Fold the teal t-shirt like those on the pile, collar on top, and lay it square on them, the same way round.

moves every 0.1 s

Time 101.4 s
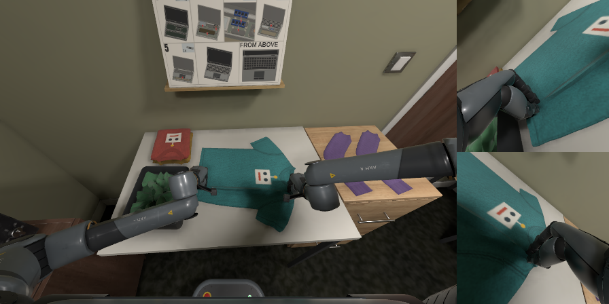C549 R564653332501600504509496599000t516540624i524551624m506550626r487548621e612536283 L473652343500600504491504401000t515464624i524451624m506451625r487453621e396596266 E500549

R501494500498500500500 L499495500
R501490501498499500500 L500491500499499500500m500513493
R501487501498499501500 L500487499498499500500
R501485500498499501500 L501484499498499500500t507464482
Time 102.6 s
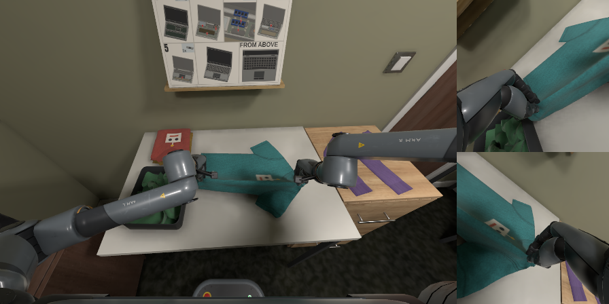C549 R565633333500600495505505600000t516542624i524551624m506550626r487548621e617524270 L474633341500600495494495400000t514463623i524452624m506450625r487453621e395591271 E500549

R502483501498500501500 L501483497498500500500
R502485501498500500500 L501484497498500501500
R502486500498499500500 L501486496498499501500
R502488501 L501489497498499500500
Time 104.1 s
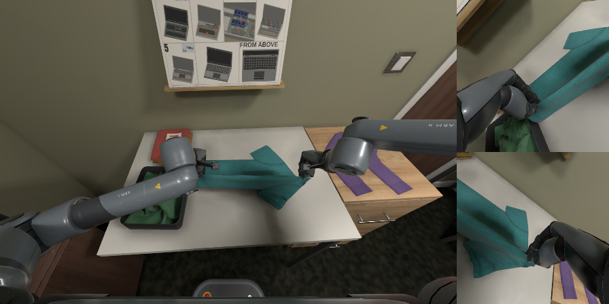C549 R567623333500600491504509600000t516542624i524551624m506550626r487548621e619521263 L475623338499600491496491401000t515463623i524452624m506450626r487453621e395589274 E500549

R501488498499500500500 L500488498499500500500
R501486498498499500500 L501486498498500500500
R501484497498499500500 L501485497498500500500
R502483497498500500500 L501483497498500500500
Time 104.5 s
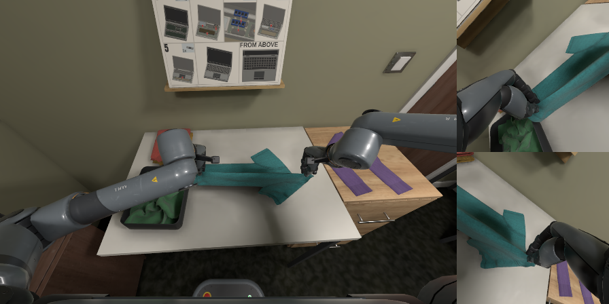C549 R567617332500599489504511599000t516542624i524551624m506550626r487548621e620521258 L475617337500599488495488401000t514463623i524451624m506450626r487453621e396588276 E500549

R502482497497500500500 L501481497497500501500e501492510
R502481497497500500500 L501480497497500501500
R501479498497500500500 L501479497497500500500
R501478497497500501500 L502479496497500500500
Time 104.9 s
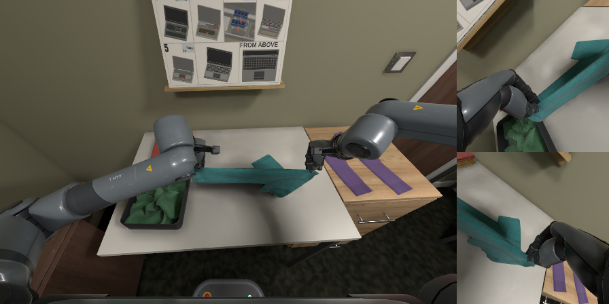C549 R568610331500599485504515599000t516542624i524551624m506550626r487548621e621521253 L475610336499599485496485401000t514463623i524451624m506450626r487453621e397585280 E500549

R502477496497500501500 L502478497497500500500
R502477496497500500500 L502477496496500500500
R502476496496500500500 L502476496496500501500
R502476497496500500500 L501475497497500501500e502485514
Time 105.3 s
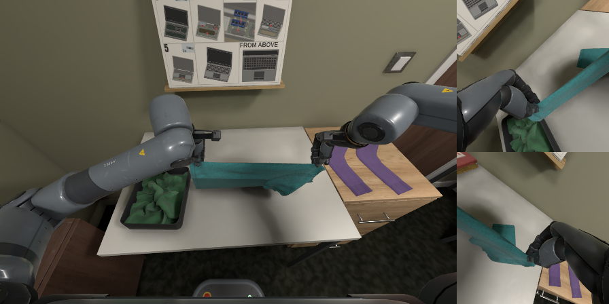C549 R569599329499598480504520598000t516542624i524551624m506550626r487548621e622521248 L477599334499598479496479402000t514463623i524451624m506450626r487453621e399583285 E500549

R502476497496500500500 L501476497497500500500e497477514
R501475496497500500500 L501476496496500500500e496474513
R501475496497500500500 L501475495496500500500e497473512
R502476496496500500500 L501475496497500500500e498473511
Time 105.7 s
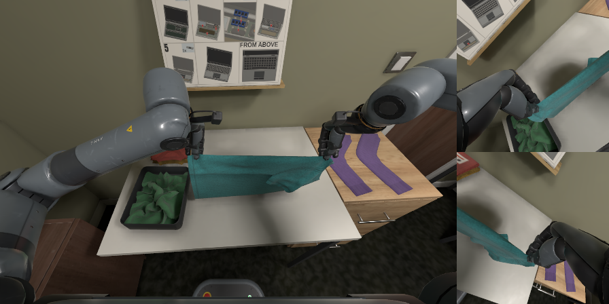C549 R569589328499597476504524597000t516542624i524551624m506550626r487548621e622521245 L477589332499597475496475403000t514463623i524451624m506450626r487453621e398572291 E500549

R502476496496500500500 L502476496497500500500e498473510
R502476497497500500500 L502477497496500500500e499473509
R502477497497500500500 L501477497496500500500e498472507
R502478497497500500500 L501478496497500500500e498472505
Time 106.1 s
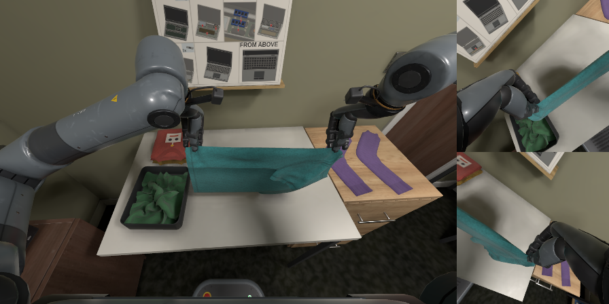C549 R570577326499596471504529595000t516542624i524551624m506550626r487548621e622520244 L478578330499595470496470405000t514463623i524451624m506450626r487453621e397560294 E500549

R501479497496500500500 L501479496497500501500e499472505
R501480497497500500500 L501480497497500501500e498473503
R502481497497500500500 L501481498497500500500e498474501
R501482497 L501482497497500500500e498475500
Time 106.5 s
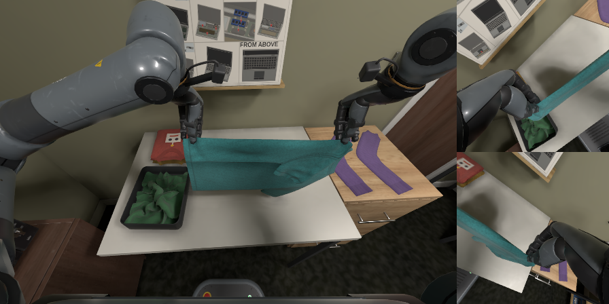C549 R571569324498594466504534594000t516543624i524551624m506551626r487548621e622519245 L479569329498594466496466406000t514462623i524451624m506450626r487453621e397549296 E500549

R501484497498500500500e499497500 L501485497498500500500e500481500
R501486497498500500500e499500502 L501486497498500500500e500485500
R501488498498499500500 L501488498e501486500
R501491499498500500500 L501490499499500500500e500487499
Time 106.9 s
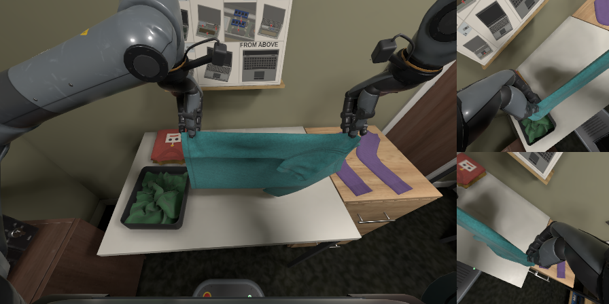C549 R571562323499593463504537593000t516543624i524551624m506551626r487548621e622518245 L479562327498593463496463407000t514462623i524451624m506450626r487453621e397541296 E500549

R500494500499500500500 L500494500
R500498500
hold
L500500499
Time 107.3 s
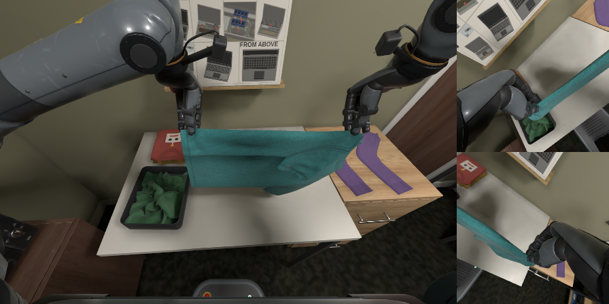C549 R571561323498593463504537593000t516543624i524551624m506551626r487548621e621518246 L479561327498593463496463407000t514462623i524451624m506450626r487453621e397539296 E500549

hold
hold
hold
hold
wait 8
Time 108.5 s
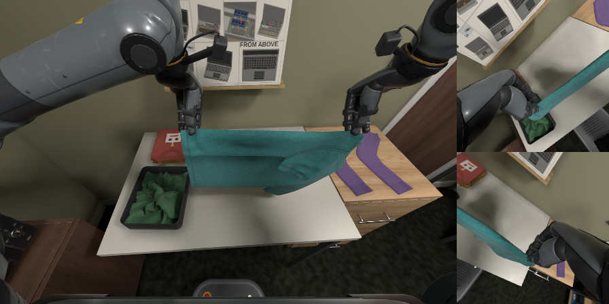C549 R571561323498593463504537593000t516543624i524551624m506551626r487548621e621518246 L479561327498593463496463407000t514462623i524451624m506450626r487453621e397539296 E500549

B499500500
B491500500
B476500500
B461500500
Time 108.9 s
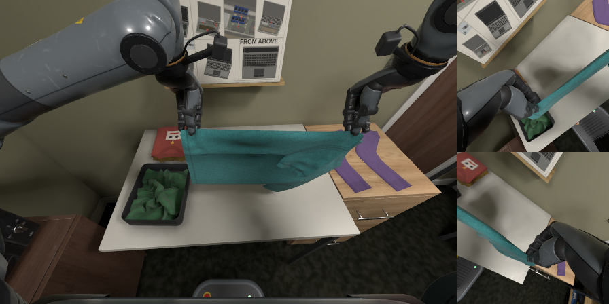C549 R571562323498592462504538592000t516543624i524551624m506551626r487548621e621518245 L479562327498592462496462408000t514462623i524451624m506450626r487453621e397539295 E500549

B452500500
B450500500
B454500500
B465500500
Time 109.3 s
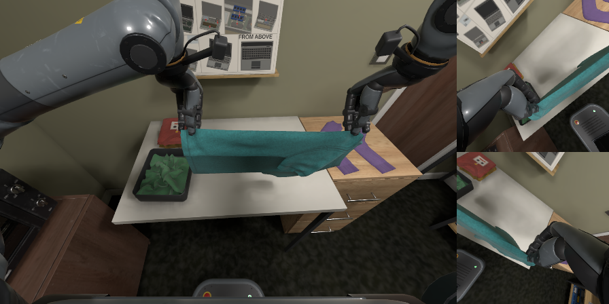C548 R572560324498593463504537593000t516543624i524551624m506551626r487548621e621518250 L479560328498593464496464407000t514462623i524451624m506450626r487453621e397539300 E500549

B481500500
hold
hold
hold
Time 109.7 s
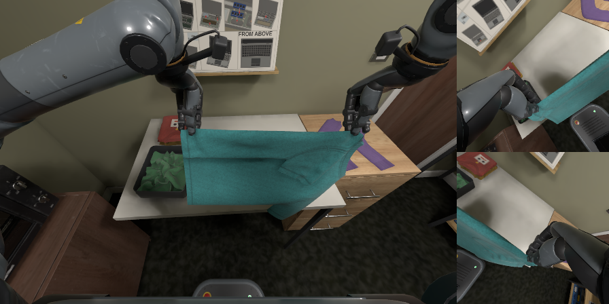C549 R571561323498593463504538593000t516543624i524551624m506551626r487548621e621518245 L479561327498593463496463407000t514462623i524451624m506450626r487453621e397539295 E500549

hold
hold
hold
R500504502 L500504502
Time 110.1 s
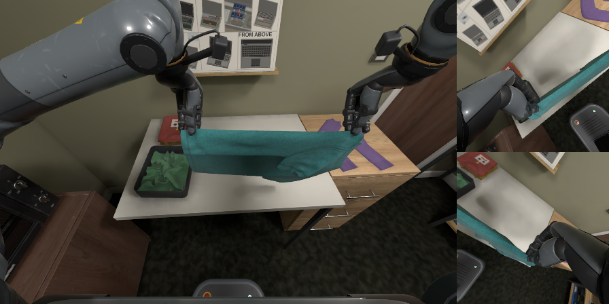C549 R571561324498593463504537593000t516543624i524551624m506551626r487548621e621518246 L479561327498593463496463407000t514462623i524451624m506450626r487453621e397539297 E500549

R499508505 L499508505e497497497
R499510505501500500500 L499510505501500500500e495495495
R499509504 L499509504e495495495
R499509503 L499509503
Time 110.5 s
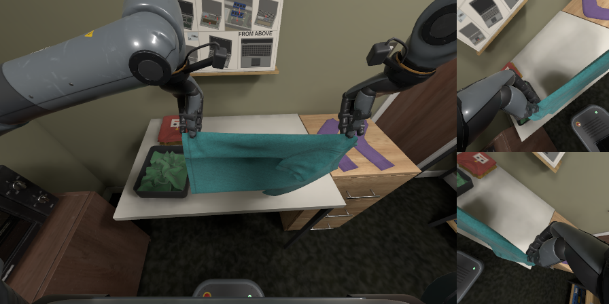C549 R571564325499593463504537593000t516543624i524551624m506551626r487548621e621518246 L479565329498593464496464407000t514462623i524451624m506450626r487453621e396537294 E500549

R499510505501500500500 L499509504501500500500
R500511507 L500511507
R500511509501500500500 L500512509501500500500
R501511510502501500500 L500511510501500500500
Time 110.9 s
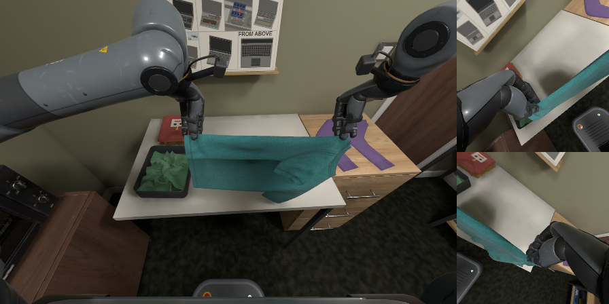C549 R571569328499593464504536593000t516543624i524551624m506551626r487548621e621518248 L479569332498594465496465407000t514462623i524451624m506450626r487453621e396539294 E500549

R501510510 L500510510502500499500
R500510511501500500500 L500510511
R500510512501500500500 L500511512501500500500
R500511514502500500500 L500511514501500500500
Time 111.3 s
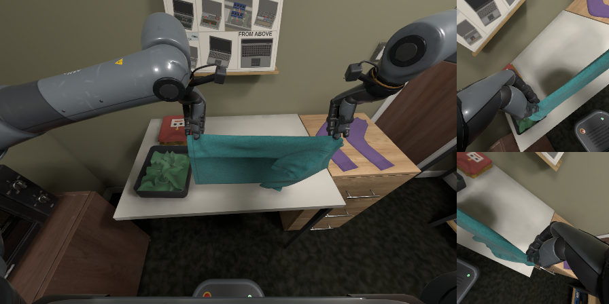C549 R571574334498594467504534594000t516543624i524551624m506551626r487548621e620517252 L479574338499594467496467406000t514462623i524451624m506450626r487453621e396542295 E500549

R501511515 L501511514502500500500
R501511514502500500500 L501511514
R501511514 L500511514502500500500
R501512514502500500500 L500512514
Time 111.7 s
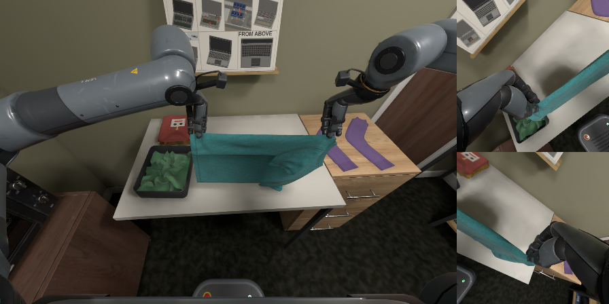C549 R572579340498595468504532595000t516543624i524551624m506551626r487548621e619517256 L479579344499595469496469405000t514462623i524451624m506450626r487453621e397544297 E500549

R500512514 L500513513502500500500
R501512514502500499500 L501512514
R500512514 L500512514502500500500
R500513513502500500500e495497511 L500513513
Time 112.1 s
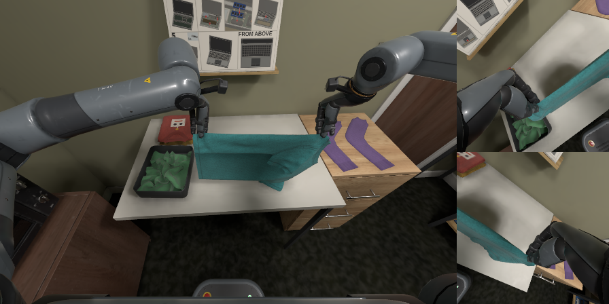C549 R572584345499595470504530595000t516543624i524551624m506551626r487548621e617516261 L480584349499596471496470405000t514462623i524451624m506450626r487453621e399547298 E500549

R500513513 L501513513502500500500
R501512513502500500500 L500513513e505512503
R501513513502500500500 L500513513502500500500e505511503
R501512513502500500500 L500513513
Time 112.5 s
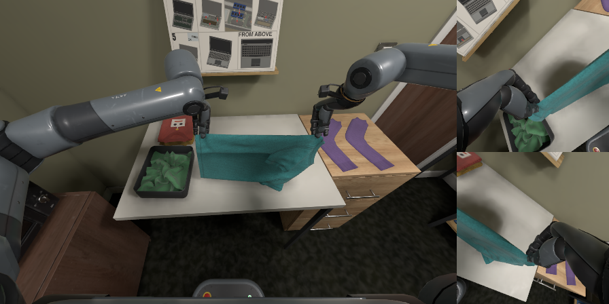C549 R572590351499596472504528596000t516543624i524551624m506551626r487548621e615516266 L480590355498596473496473404000t514462623i524451624m506450626r487453621e401551299 E500549

R501512513502500500500 L501512512502500499500
R500512512 L501512512
R500512512502500500500 L500512512502500500500
R500512512 L500512512
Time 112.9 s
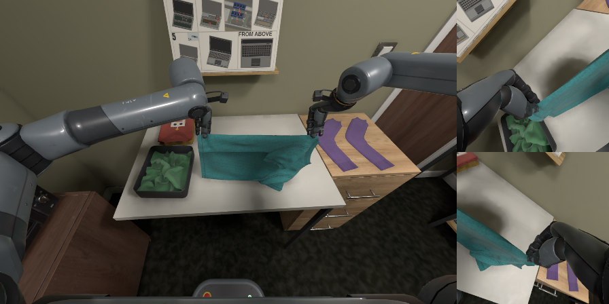C549 R572596358499597475504525597000t516543624i524551624m506550626r487548621e614517271 L480596362499597475496475403000t514462623i524451624m506450626r487453621e403554300 E500549

R501512512502500500500 L500512512502500500500
R501511511 L500511511
R500510511502501500500 L500511510
R500510510 L501511510501500500500
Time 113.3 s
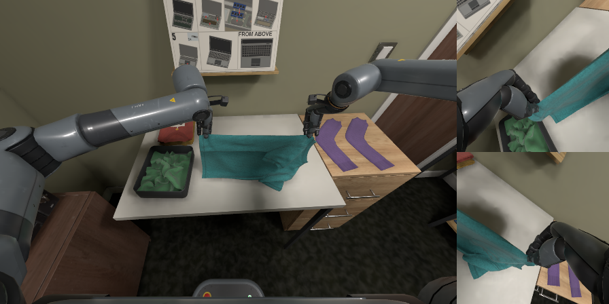C549 R572601363498597477504523597000t516543624i524551624m506550626r487548621e612519276 L480601367499597476496476403000t514462623i524451624m506450626r487453621e405556301 E500549

R500510510501500499500 L500510510502500500500
R501510509 L500509509502500500500
R500509508502500500500 L500509508
R500508508 L500508508501500500500
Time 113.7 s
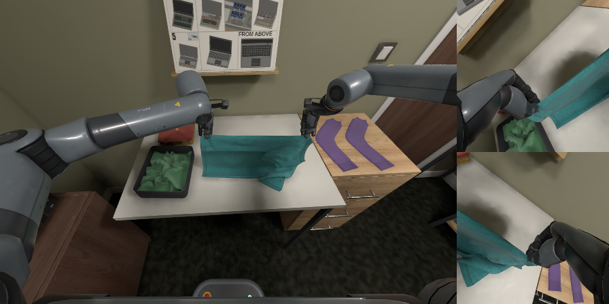C549 R573606367499598478504522598000t516542624i524551624m506550626r487548621e610521279 L481606371499598478496478403000t514462623i524451624m506450626r487453621e407558302 E500549

R500507507 L500507507
R501507506501500500500 L500507506501500500500
R501506506 L500506505
L500503503501500500500
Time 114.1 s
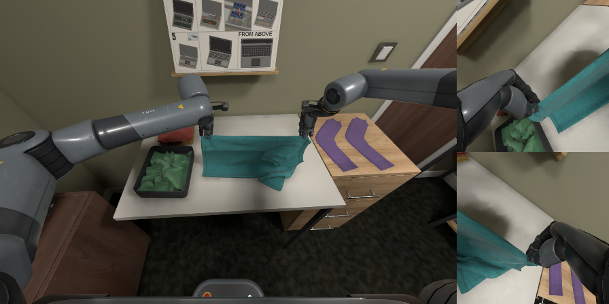C549 R573609369499598479504521598000t516542624i524551624m506550626r487548621e609522282 L481608373499598479496479402000t514462623i524451624m506450626r487453621e408560302 E500549

L500501501
hold
hold
hold
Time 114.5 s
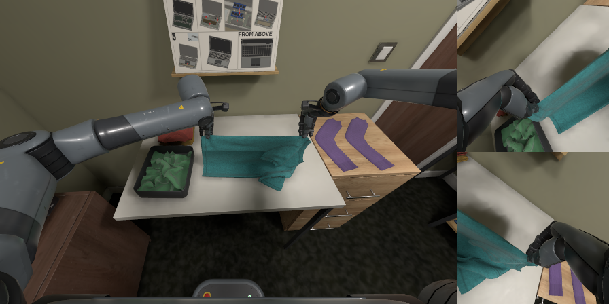C549 R573609369499598479504521598000t516542624i524551624m506550626r487548621e609522282 L481609374499598479496479402000t514462623i524451624m506450626r487453621e408560302 E500549

hold
hold
R500500500
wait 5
B501500500
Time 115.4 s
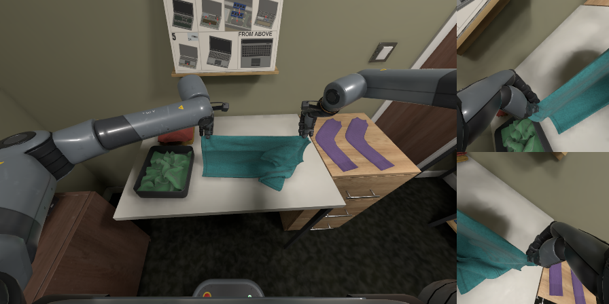C549 R573609369499598479504521598000t516542624i524551624m506550626r487548621e609522282 L481609373499598479496479402000t514462623i524451624m506450626r487453621e408560302 E500549

B509500500
B523500500
B536500500
B540500500
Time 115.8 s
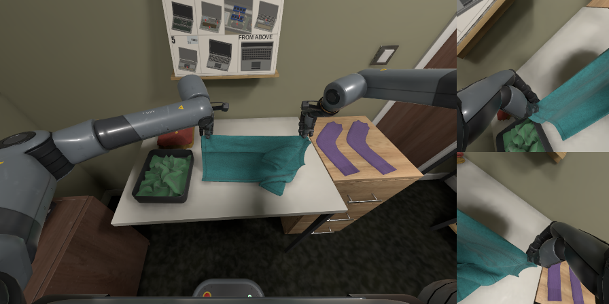C549 R573608370499598480504520598000t516542624i524551624m506550626r487548621e609523287 L481608374499598480496480402000t514462623i524451624m506450626r487453621e408560307 E500549

B536500501
B522500501
hold
hold
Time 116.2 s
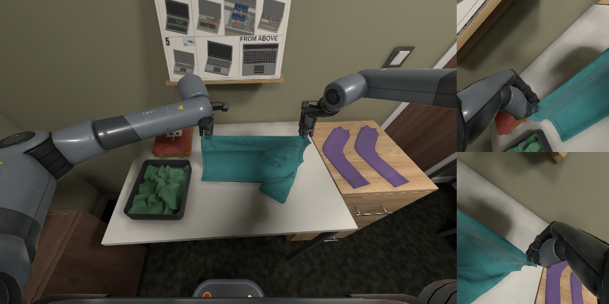C550 R573610367499597478504522597000t516543624i524551624m506550626r487548621e609522275 L481610371499598478496478403000t514462623i524451624m506450626r487453621e407560296 E500549

hold
hold
hold
hold
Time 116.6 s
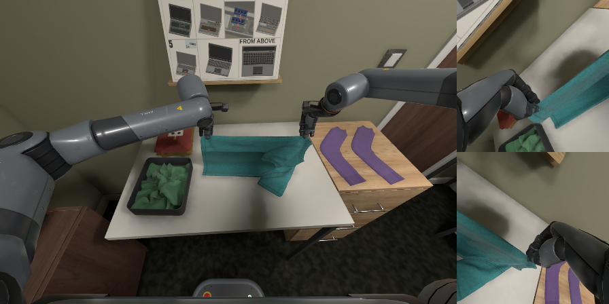C549 R573607369499598480504520598000t516542624i524551624m506550626r487548621e610522283 L481607373499598481496481402000t514462623i524451624m506450626r487453621e408560304 E500549

hold
hold
hold
hold
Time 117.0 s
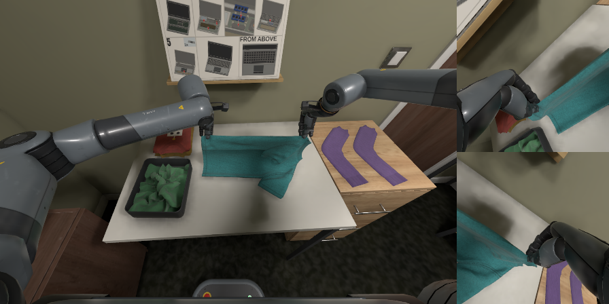C549 R573609369499598479504522598000t516543624i524551624m506550626r487548621e609522280 L481609373499598479496479402000t514462623i524451624m506450626r487453621e408560301 E500549

R500497495 L500497495
hold
hold
hold
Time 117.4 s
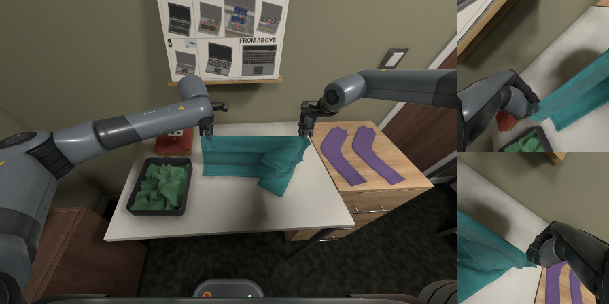C549 R573609369499598479504521598000t516542624i524551624m506550626r487548621e609523282 L481609374499598479496479402000t514462623i524451624m506450626r487453621e408560302 E500549

hold
hold
hold
hold
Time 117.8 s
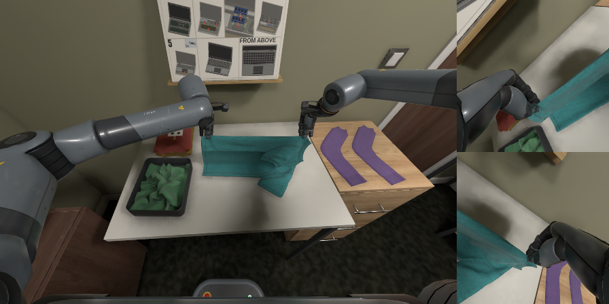C549 R573609370499598479504521598000t516542624i524551624m506550626r487548621e609523283 L481609374499598480496480402000t514462623i524451624m506450626r487453621e408560303 E500549

hold
hold
hold
hold
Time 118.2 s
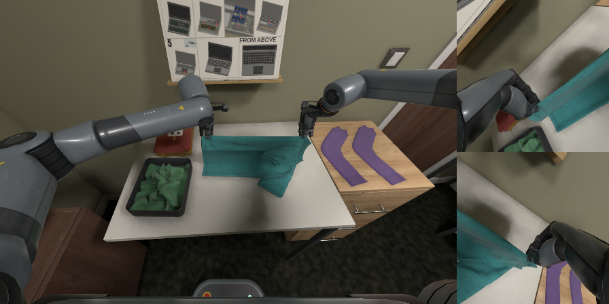C549 R573609369499598479504521598000t516542624i524551624m506550626r487548621e609523282 L481609373499598479496479402000t514462623i524451624m506450626r487453621e408560302 E500549

hold
hold
hold
hold
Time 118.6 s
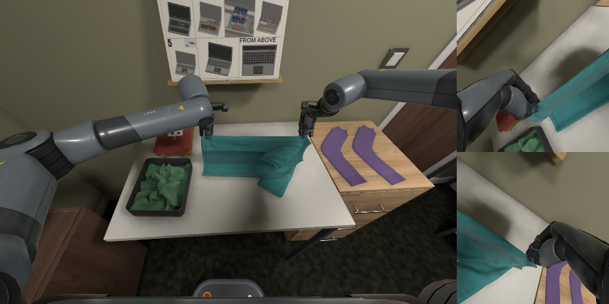C549 R573609370499598479504521598000t516542624i524551624m506550626r487548621e609523282 L481609374499598479496479402000t514462623i524451624m506450626r487453621e408560302 E500549

hold
hold
hold
hold
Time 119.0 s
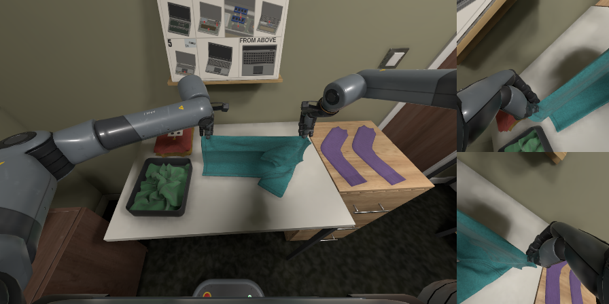C549 R573609370499598479504521598000t516542624i524551624m506550626r487548621e609523282 L481609374499598479496479402000t514462623i524451624m506450626r487453621e408560302 E500549

hold
hold
hold
hold
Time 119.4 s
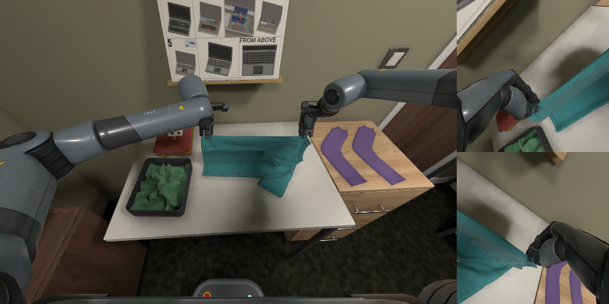C549 R573609369499598479504521598000t516542624i524551624m506550626r487548621e609523282 L481609374499598479496479402000t514462623i524451624m506450626r487453621e408560302 E500549

hold
hold
hold
R500502502 L500502502
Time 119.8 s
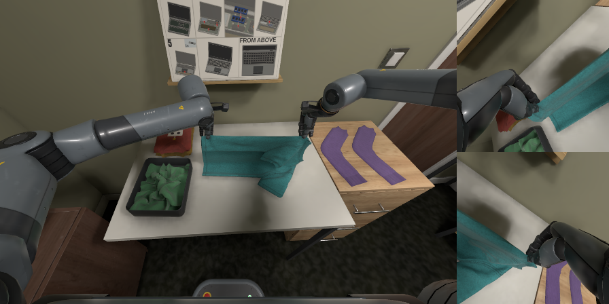C549 R573609369499598479504521598000t516542624i524551624m506550626r487548621e609523282 L481609374499598479496479402000t514462623i524451624m506450626r487453621e408560302 E500549

R500505504 L500505504
R500507506 L500508506
R500509507 L500509507
R501510508 L501510508
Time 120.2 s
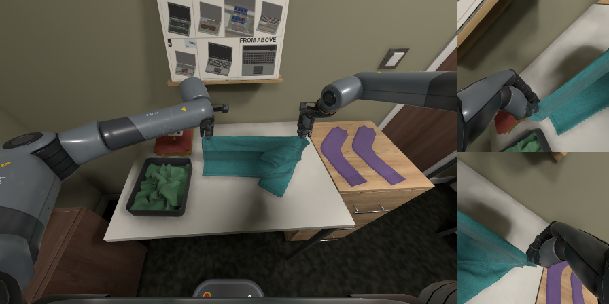C549 R573611372499598479504521598000t516542624i524551624m506550626r487548621e608524285 L481611376499598479496479402000t514462623i524451624m506450626r487453621e410561303 E500549

R501511508 L500511508
R501512509 L500512509
R501513509 L501513509
R500513510501500500500 L501514510
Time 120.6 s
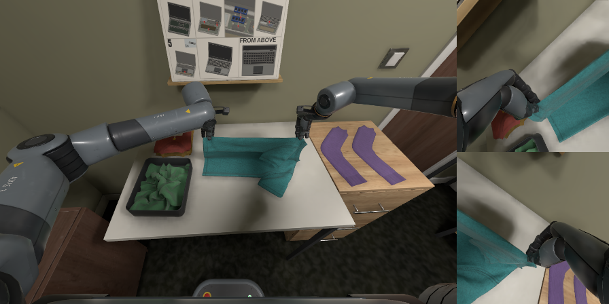C549 R573617376499598479504521598000t516542624i524551624m506550626r487548621e606528288 L481617380499598479496479402000t514462623i524451624m506450626r487453621e413563304 E500549

R501514510 L500515510
R501515511 L500515510501500500500
R501516511 L501515510
R500516510 L501516511
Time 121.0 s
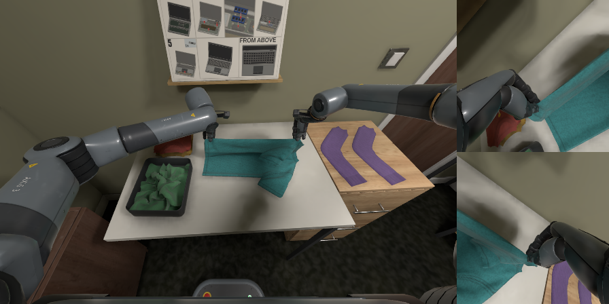C549 R574623380499598479504521598000t516542624i524551624m506550626r487548621e603533293 L482623384499598480496479402000t514462623i524451624m506450626r487453621e417566305 E500549

R500516510 L500516511
R501517510501500499500 L500516511
R501516511 L501516510
R500516510 L500517510
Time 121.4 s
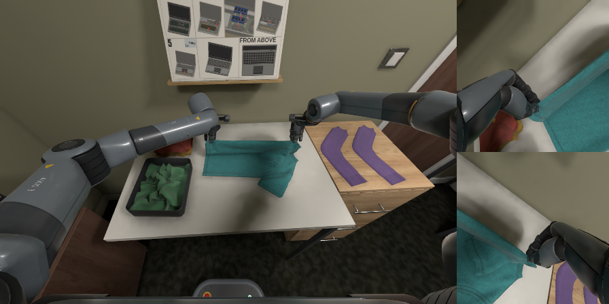C549 R574631385499598480504520598000t516542624i524551624m506550626r487548621e599539296 L482631389499598480496480402000t514462623i524451624m506450626r487453621e422569306 E500549

R500516509 L500517509
R501516509 L501516509
R501516509 L500515509
R500516508 L500515508
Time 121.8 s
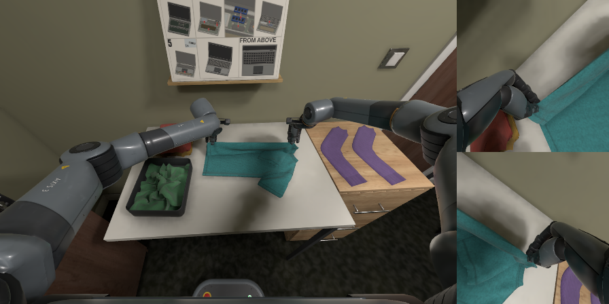C549 R574638389499598480505520598000t516542624i524551624m506550626r487548621e596546300 L482638393499598479496479402000t514462623i524451624m506450626r487453621e427571307 E500549

R500515508 L500515507
R500513507 L500514506
R500512506 L500513506e511501502
R500512505 L500511505
